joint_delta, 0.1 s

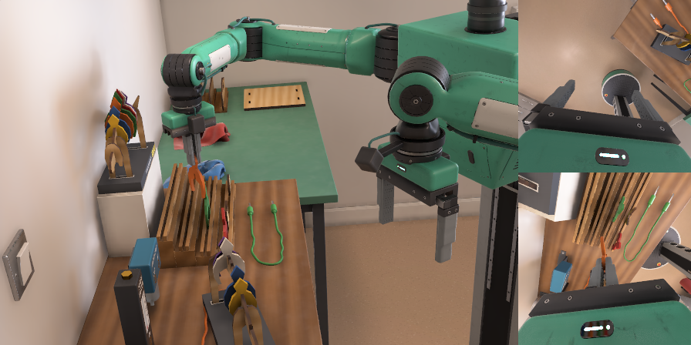R joints 95 57 -89 101 -87 95 -52, 587 -331 258, 0 -1 -100, -99 -11 1, 5. L joints 114 62 -95 107 -74 102 -135, 528 347 374, 0 -1 -100, -1 -100 1, 110. Torso joints 707. Camera 1054 951 852, -40 -81 -43, -88 47 -7

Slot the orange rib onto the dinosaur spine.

R502451512492508507452495 L500500500501500500500500
